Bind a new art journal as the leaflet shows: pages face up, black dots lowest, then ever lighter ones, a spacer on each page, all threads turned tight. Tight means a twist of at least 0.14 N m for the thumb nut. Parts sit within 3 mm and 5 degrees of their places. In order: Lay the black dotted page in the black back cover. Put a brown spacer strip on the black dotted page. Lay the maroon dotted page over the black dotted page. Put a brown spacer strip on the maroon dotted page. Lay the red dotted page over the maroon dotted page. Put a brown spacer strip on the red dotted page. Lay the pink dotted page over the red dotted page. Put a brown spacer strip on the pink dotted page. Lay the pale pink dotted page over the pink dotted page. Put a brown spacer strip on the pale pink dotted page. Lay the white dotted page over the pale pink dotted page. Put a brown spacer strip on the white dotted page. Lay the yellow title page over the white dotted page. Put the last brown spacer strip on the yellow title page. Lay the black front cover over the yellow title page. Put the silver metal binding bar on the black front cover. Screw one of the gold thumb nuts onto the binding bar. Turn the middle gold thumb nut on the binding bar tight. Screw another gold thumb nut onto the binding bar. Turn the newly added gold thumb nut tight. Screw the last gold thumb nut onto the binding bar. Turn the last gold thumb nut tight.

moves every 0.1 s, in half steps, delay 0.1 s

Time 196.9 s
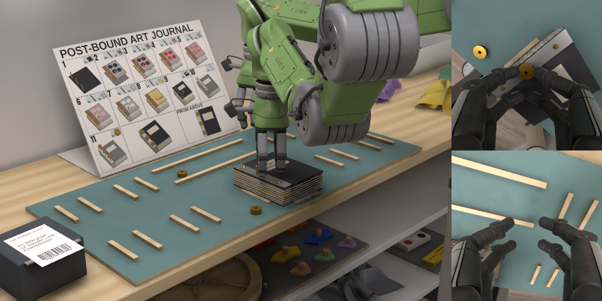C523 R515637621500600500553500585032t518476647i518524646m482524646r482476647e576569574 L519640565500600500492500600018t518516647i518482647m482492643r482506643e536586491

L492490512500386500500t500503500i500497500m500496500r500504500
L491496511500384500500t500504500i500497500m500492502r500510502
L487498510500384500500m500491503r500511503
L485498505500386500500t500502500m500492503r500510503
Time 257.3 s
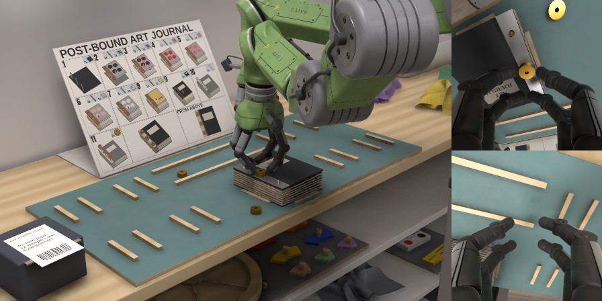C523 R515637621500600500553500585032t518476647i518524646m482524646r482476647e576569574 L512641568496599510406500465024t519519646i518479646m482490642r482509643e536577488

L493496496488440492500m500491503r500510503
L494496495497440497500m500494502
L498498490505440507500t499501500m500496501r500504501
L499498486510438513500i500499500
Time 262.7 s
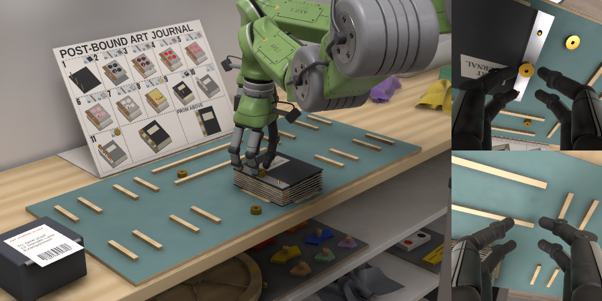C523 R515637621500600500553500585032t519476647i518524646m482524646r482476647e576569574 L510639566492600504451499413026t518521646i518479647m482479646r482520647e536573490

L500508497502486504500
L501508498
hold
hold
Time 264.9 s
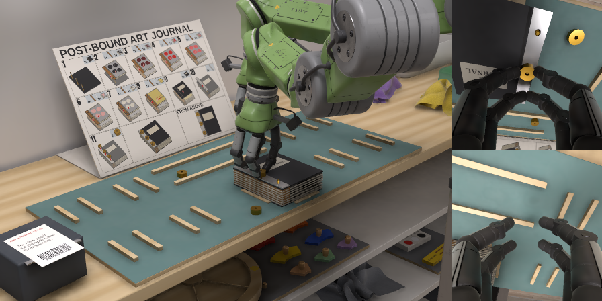C523 R515637621500600500553500585032t518476647i518524646m482524646r482476647e576569574 L511642567491599508434500425013t520515645i518485645m482495642r482505642e537574488

L505506504500562503500
L503504505500564503500
L503502505502560501500
L500502506502540501500
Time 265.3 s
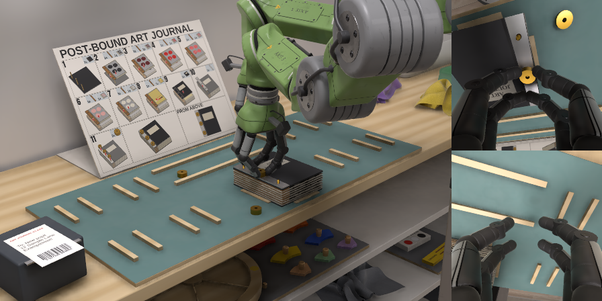C523 R515636621500600500553500585032t519476647i518524646m482524646r482476647e576569574 L513642567495599511409500460011t520513645i518486645m482495642r482505642e537576487

Li500533481
hold
hold
L500500500500500500500
hold
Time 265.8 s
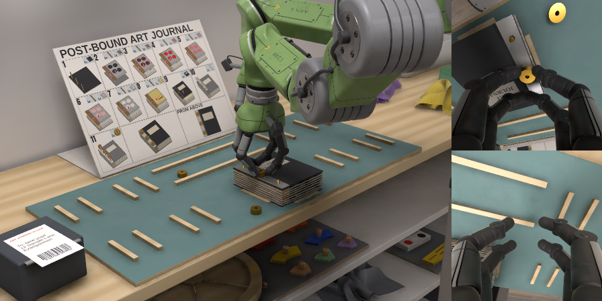C523 R515637621500600500553500585032t519476647i518524646m482524646r482476647e576569574 L513642568497599512405501470012t521513645i518485646m482495642r482505642e537576487

hold
hold
L501500498500500500500
hold
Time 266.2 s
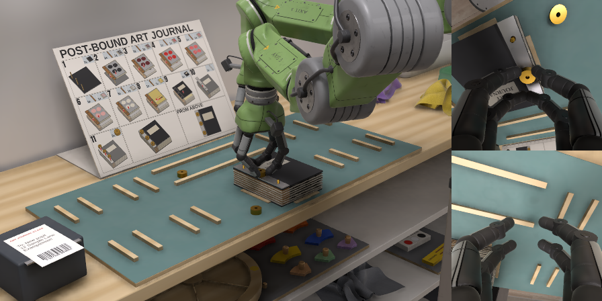C523 R515637621500600500553500585032t519476647i518524646m482524646r482476647e576569574 L513642567498599512405502468011t521513645i518485646m482495642r482505642e537576486

Lr500479487
Lm500520488r500480487
L501498498500500500500t497480490
Lm500519487
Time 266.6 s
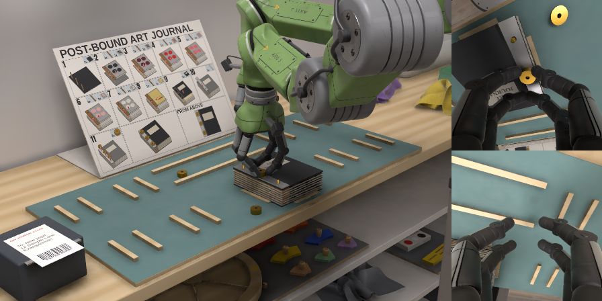C523 R515637621500600500553500585032t519476647i518524646m482524646r482476647e576569574 L513642567498599512406502467011t521513645i518486646m482495642r482505642e537576486

Lr500481487
Lm500518488
Lt499484492i500528485m500513491r500486490
Lt499494498i500511496m500502498r500497498
Lt500501500i500499500m500495501r500505501
Lt500501500m500494501r500507501
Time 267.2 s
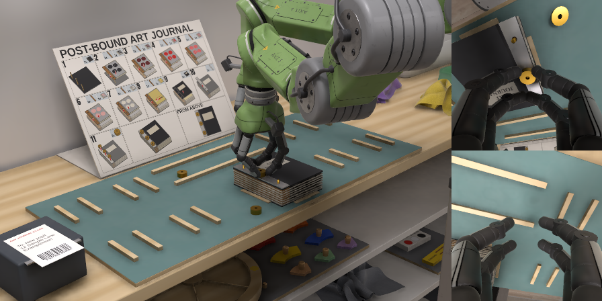C523 R515637621500600500553500585032t519476647i518524646m482524646r482476647e576569574 L513642567499599512406503466012t521513645i518485646m482494641r482506641e537576486

Lt500502500i500498500m500494501
Lt500502500i500497500
Lt499504500i500496500m500497501r500503501
Lm500499500
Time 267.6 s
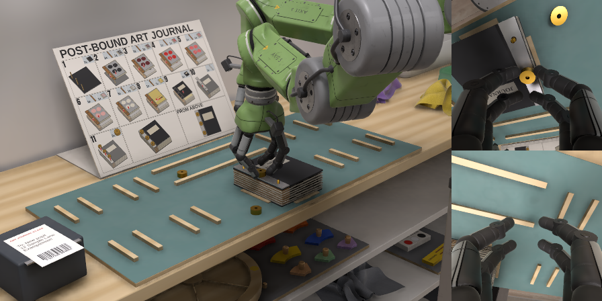C523 R515637621500600500553500585032t518476647i518524646m482524646r482476647e576569574 L513641567499599512406502467017t521516645i518483646m482488642r482512642e537576486

Lr500500501
L500496503500504503500i500498500m500496502r500504502
L498492506499506504500t499501501m500494503r500506503
L496492505493486502500t499502501i500498500m500493503r500507503
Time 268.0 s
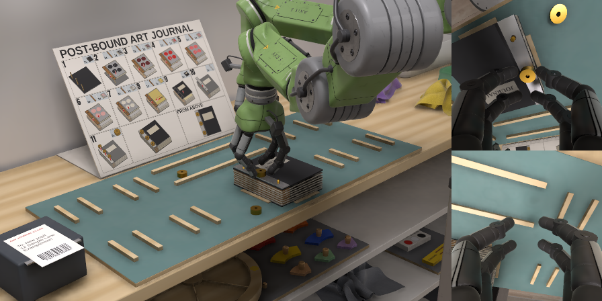C523 R515637621500600500553500585032t519476647i518524646m482524646r482476647e576569574 L513641568498599512405501469023t520519645i518480646m482485643r482514643e537576486

L493494502489458498500m500494502r500506502
L491496498487442494500
L491496498488440492500m500498501
L494496492495440496500
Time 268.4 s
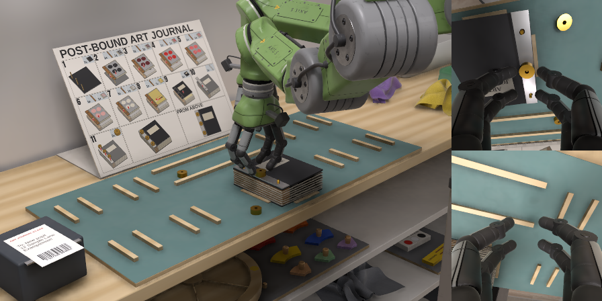C523 R515637621500600500553500585032t519476647i518524646m482524646r482476647e576569574 L511640568498600503418500443026t519521646i518479646m482479646r482521646e535574491

L498496490506438505500m500500501r500500501
L499496489510438513500t500501500
L499498489508442515500
Re499498502 L501502493505462510500e505512488
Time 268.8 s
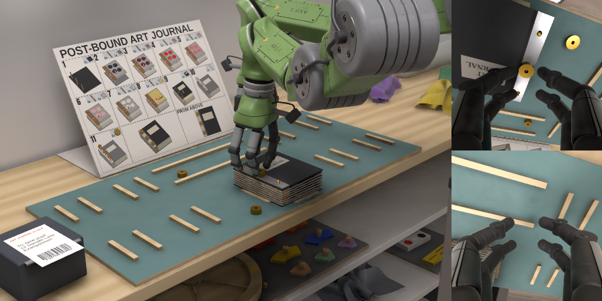C523 R515637621500600500553500585032t519476647i518524646m482524646r482476647e576569574 L510640566492600504450500413027t519521646i518479646m482478647r482521647e536572490

L500508497
hold
hold
hold
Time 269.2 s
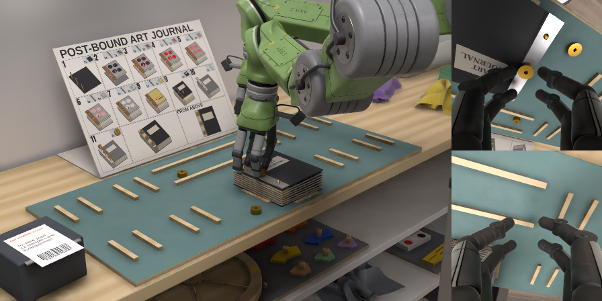C523 R515637621500600500553500585032t519476647i518524646m482524646r482476647e576569574 L510641566489599504461500408027t519522646i518479646m482479647r482521647e537574489

hold
L503502500t500496500i500504500m500505500r500494500
L502506501t500490500i500510500m500510500
L500506500t500490500i500510500m500505500r500494500
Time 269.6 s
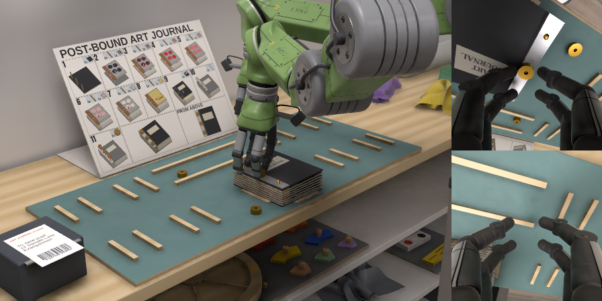C523 R515637621500600500553500585032t519476647i518524646m482524646r482476647e576569574 L510641566489599504461500408024t519520646i518480646m482481647r482519647e537574489

L501504498t500496500i500504500m500505500r500494500
L500508497t500495498i500506498m500506498r500493498
Lt499486493i500519491m500519491r500481491
L500508497t499477488i500530484m500529483r500472483
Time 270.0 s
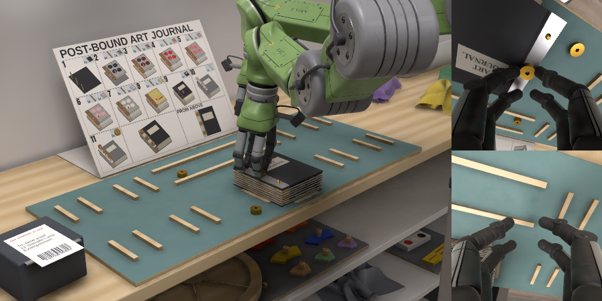C523 R515637621500600500553500585032t519476647i518524646m482524646r482476647e576569574 L510641566489599505460500408016t519516647i518484646m482489646r482511646e536574489

Lt500475487i500533482m500527483r500473483
Lt500475487i500533482m500524485r500476485
L501506498500504500500m500524486
L503506500500524500500
L506506502500546500500
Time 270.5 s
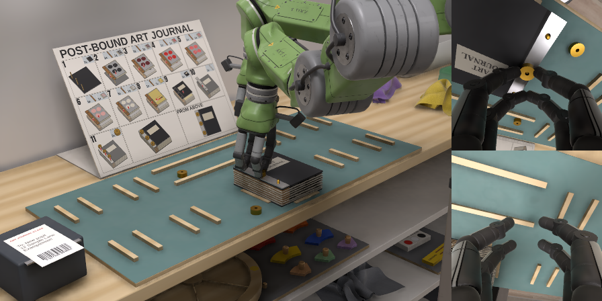C523 R515637621500600500553500585032t518476647i518524646m482524646r482476647e576569574 L510642566489599505460500409014t519515646i518485645m482495642r482505642e536574489

L507506504500558503500
L507506504500562503500
L507506504499564502500
L503504505500562500500
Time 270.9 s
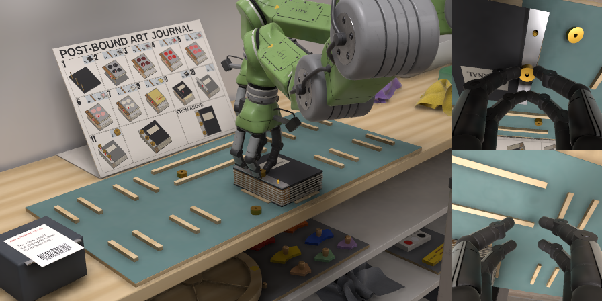C523 R515637621500600500553500585032t519476647i518524646m482524646r482476647e576569574 L511642567491599508430500429013t520514646i518486645m482495642r482505642e537576488

L505504507502562501500
L503502508502558501500
L502502507502540501500
hold
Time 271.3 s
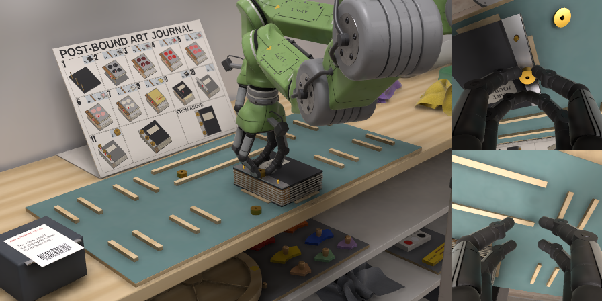C523 R515636621500600500553500585032t519476647i518524646m482524646r482476647e576569574 L513642567496599511407500464011t521513645i518486645m482495642r482505642e537577487

hold
hold
L502500501500500500500
hold
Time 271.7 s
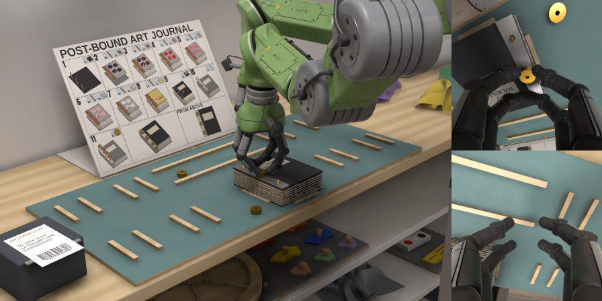C523 R515637621500600500553500585032t518476647i518524646m482524646r482476647e576569574 L513642568497599511405501470012t522513645i518485645m482495642r482505642e537577487

hold
hold
L501500498500500500500
hold
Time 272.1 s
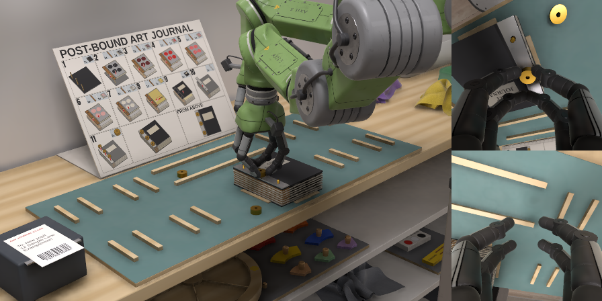C523 R515637621500600500553500585032t518476647i518524646m482524646r482476647e576569574 L513642567498599511405501468011t522513645i518485645m482495642r482505642e537577487

L502500501t497479489i500533481m500523486r500477486
Lm500522486r500478486
L501498498500500500500
Lm500521486r500479486
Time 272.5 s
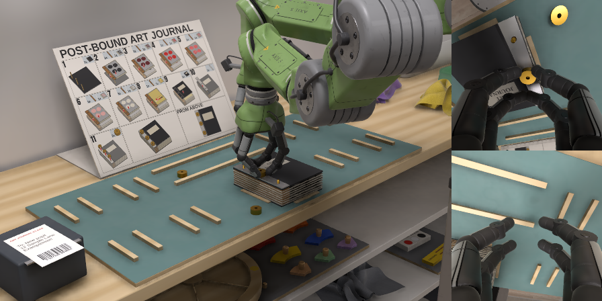C523 R515637621500600500553500585032t519476647i518524646m482524646r482476647e576569574 L513642567498599511406502467011t521513645i518486645m482495642r482505642e537577486

Lm500520486
Lr500480486
Lt498483492i500528486m500515490r500485490
Lt499493497i500511496m500503497r500497497
Lt500501500i500499500m500495501r500506501
Lt500501500m500493501r500507501
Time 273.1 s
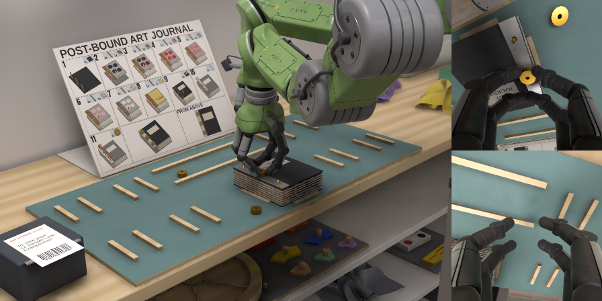C523 R515637621500600500553500585032t519476647i518524646m482524646r482476647e576569574 L513642567498599512406502466012t521513645i518485646m482494641r482506641e537577486

Lt500502500i500498500m500493501r500507501
Lt500502500i500497500r500504501
Lt499505500i500494500m500494501r500505501
Lt498506500m500492502r500508502
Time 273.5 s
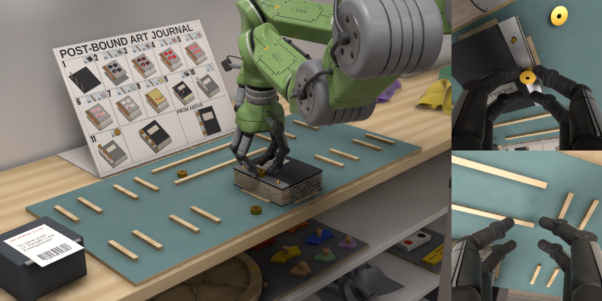C523 R515637621500600500553500585032t518476647i518524646m482524646r482476647e576569574 L513642567498599511406502467017t521516646i518483646m482487642r482513643e537577486

L501500498t498506500m500492503r500508503
Lt498502501i500499501m500494503r500506503
Li500499501m500496502r500504502
L500496503500504503500r500502501
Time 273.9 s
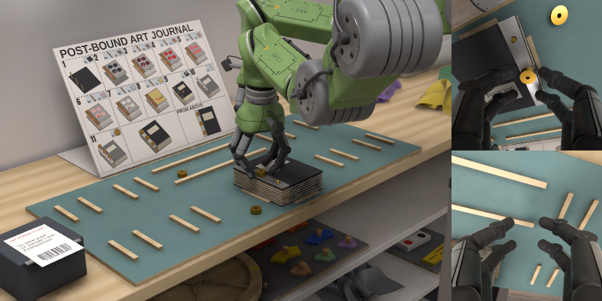C523 R515637621500600500553500585032t518476647i518524646m482524646r482476647e576569574 L513642567498599511406502467027t519522646i518479646m482479645r482521646e537577486

L496492507500506506500m500499501
L495490506496486502500
L493492502490458497500
L493496499485442493500m500501500r500499500
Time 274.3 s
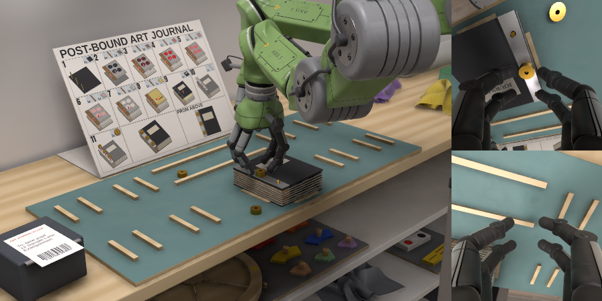C523 R515637621500600500553500585032t519476647i518524646m482524646r482476647e576569574 L512640568496600509408500462027t518521647i518479647m482477647r482522646e536576488

L491496498487438491500
L492496493495438496500
L498496490506440505500
L500496487510440513500
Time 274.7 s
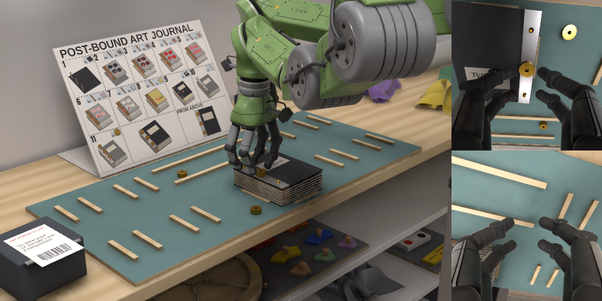C523 R515637621500600500553500585032t519476647i518524646m482524646r482476647e576569574 L510640568498600502433500426027t518521647i518479647m482478647r482521646e535573493

L499498489508442515500
Re499498502 L498502493505462510500e505512488
L501508498
L500506500502498501500
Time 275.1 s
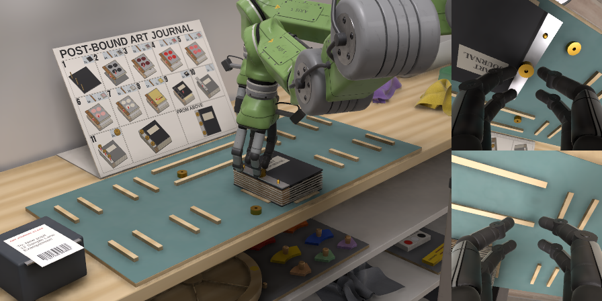C523 R515637621500600500553500585032t519476647i518524646m482524646r482476647e576569574 L510640566489599505460500408027t518521647i518479647m482478647r482521646e536573489

L500502500
hold
L503498497500500500500
hold
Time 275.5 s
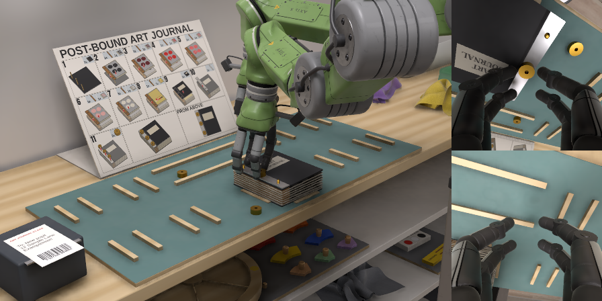C523 R515637621500600500553500585032t518476647i518524646m482524646r482476647e576569574 L510641566489599505461500408027t518521647i518479647m482478647r482521646e537575488

L501500498t500498500i500502500m500502500r500499500
L501504498t500492500i500508500m500508500r500493500
L501504498t500496500i500503500m500504500r500497500
L501504498t500491497i500514496m500513496r500487496
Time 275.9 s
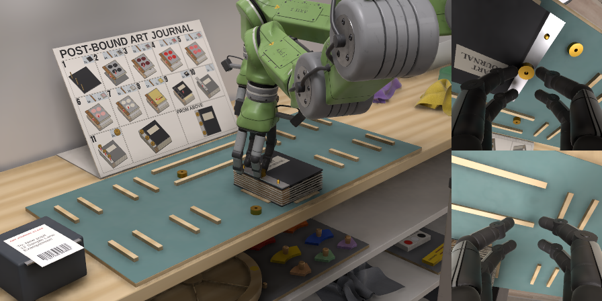C523 R515637621500600500553500585032t519476647i518524646m482524646r482476647e576569574 L510641566489599505461500408019t518517647i518482647m482482647r482518646e537575488

L501506498t500484492i500525488m500523489r500477489
L501506498t500477488i500534481m500531482r500468483
L501506498m500523487r500477487
Lt500476488i500533482m500521488r500479488
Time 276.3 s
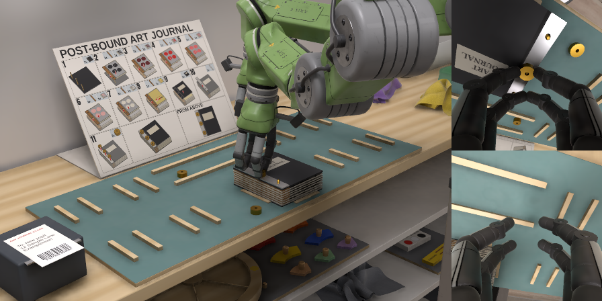C523 R515637621500600500553500585032t519476647i518524646m482524646r482476647e576569574 L510642566489599505461500408014t518515646i518485645m482495641r482505641e537575488

Li500533483r500480489
hold
L503506497500502500500
L503506500500522500500
L506506502499546502500
L507506504499558502500
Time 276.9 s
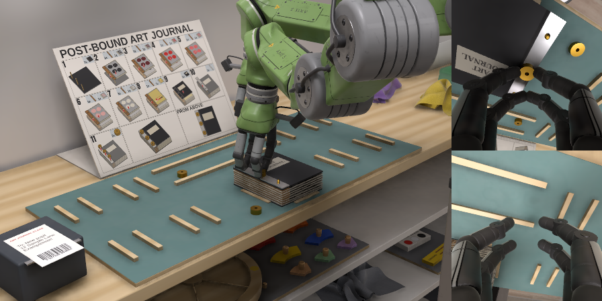C523 R515637621500600500553500585032t518476647i518524646m482524646r482476647e576569574 L510642566489599506456501410014t519515646i518485645m482495642r482505641e537575488

L507506504499562502500
L507506504500564500500
L505506507502562501500
L503504505502562501500
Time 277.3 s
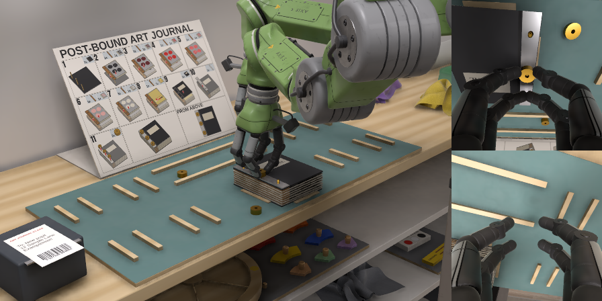C523 R515636621500600500553500585032t518476647i518524646m482524646r482476647e576569574 L512642567493599509423500436012t520514645i518486645m482495642r482505641e537577488

L505502507502560501500
L502502507502542501500
hold
hold
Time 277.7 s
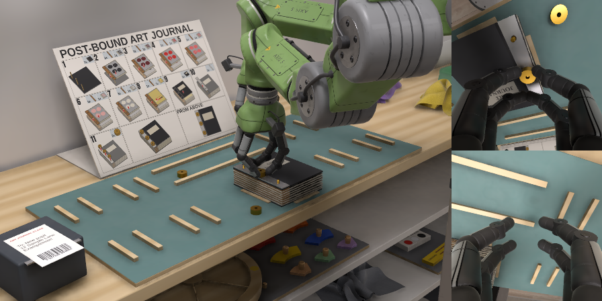C523 R515637621500600500553500585032t518476647i518524646m482524646r482476647e576569574 L513642568497599512405500469012t521513645i518485646m482495642r482505641e537578487

Lt496478489i502533482r500479488
L502500501500500500500i502533482
Li502533482
Lt497478489i502533482
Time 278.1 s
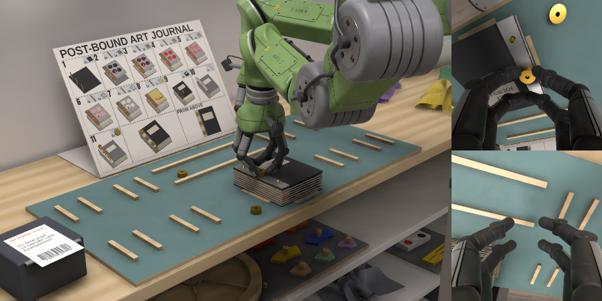C523 R515637621500600500553500585032t519476647i518524646m482524646r482476647e576569574 L513642567498599512405501469012t520513645i518485646m482495642r482505642e537578487

L500500503i503533482
L503498500500500500500i503533481
Li503533481
Lr500480488
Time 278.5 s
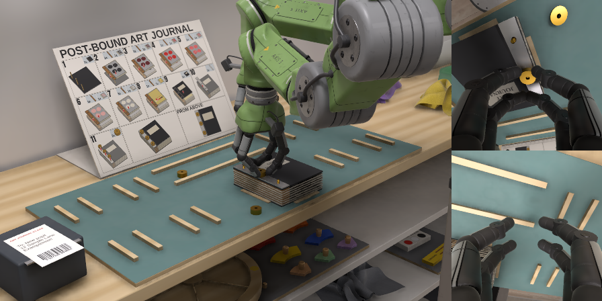C523 R515637621500600500553500585032t518476647i518524646m482524646r482476647e576569574 L513642567498599512406502467011t520513645i518486646m482495642r482505642e537577486

Lm500520488
Lm500519488r500481488
L501498498500500500500r500482488
Lm500518488
Lr500483488
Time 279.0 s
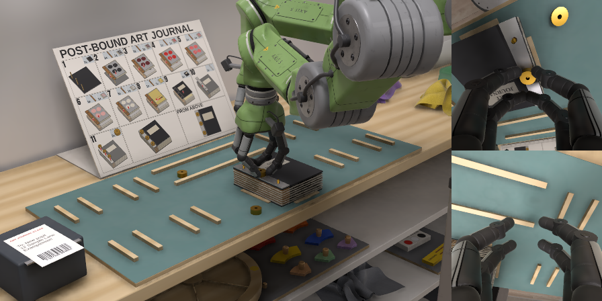C523 R515637621500600500553500585032t519476647i518524646m482524646r482476647e576569574 L513642567499599512406503466011t520513645i518486646m482495642r482505641e537577486

Lm500517488
Lt499487494i500521490m500508494r500492494
Lt500498499i500504499m500497500r500503500
Lt500501500i500499500m500494501r500506501
Lt500501500i500498500m500493501r500507501
Lt500502500i500497500m500495501r500505501
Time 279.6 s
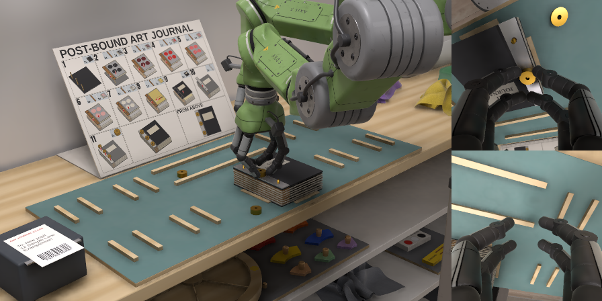C523 R515637621500600500553500585032t519476647i518524646m482524646r482476647e576569574 L513642567498599512406502467014t520515646i518485646m482491641r482509641e537577486

Lt500502500i500497500
Lt499504500i500496500m500498501r500502501
Lm500499501r500501501
Lm500500501r500500501
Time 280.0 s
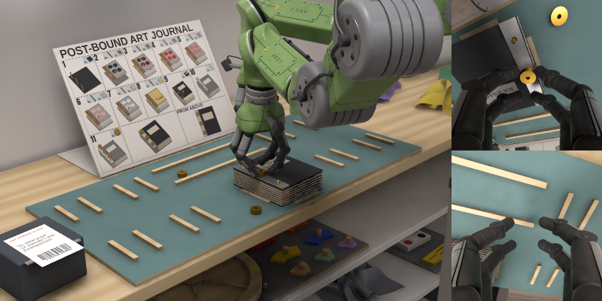C523 R515637621500600500553500585032t518476647i518524646m482524646r482476647e576569574 L513641567498599512406502467021t520518646i518481646m482487642r482513642e537577486

L501500498m500497502r500503502
Lt499501500i500499500m500494503r500506503
Lt499502501i500499500m500493503r500507503
Lr500506503
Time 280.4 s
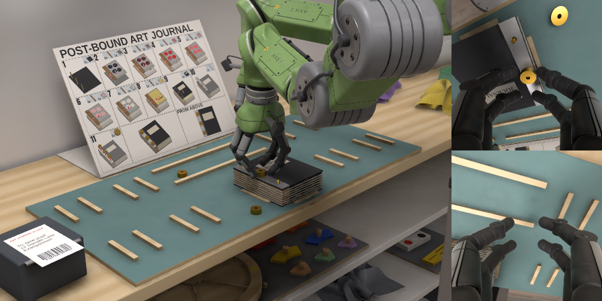C523 R515637621500600500553500585032t518476647i518524646m482524646r482476647e576569574 L513641567498599511406502467024t519520646i518480646m482483644r482517644e537577486

Lm500497501
hold
Lr500499500
Lr500499500
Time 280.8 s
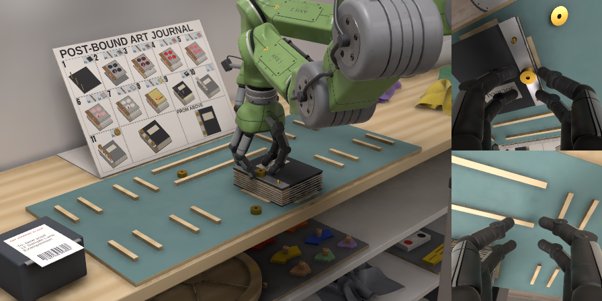C523 R515637621500600500553500585032t518476647i518524646m482524646r482476647e576569574 L513642567498599511406502467026t518521647i518479646m482480646r482521646e537577486

hold
L501500498500502503500
L501500498500508506500
Li500499501
